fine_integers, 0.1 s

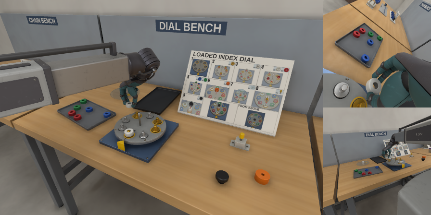R 699 -92 100, 0 1 -100, 20 98 1, 28, tips 16 27 122, 24 70 122, 6 70 123, -8 29 67, -17 31 59. Base. Camera 138 -590 494, 74 45 -50, 50 -86 -3
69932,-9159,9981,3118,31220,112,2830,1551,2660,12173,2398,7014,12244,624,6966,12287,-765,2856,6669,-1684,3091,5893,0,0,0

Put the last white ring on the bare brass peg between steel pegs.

69838,-12223,9586,3337,31233,37,1356,1619,3327,12055,2368,6777,12207,618,6534,12170,-783,2857,6550,-1616,3096,5957,-1,-1,-1
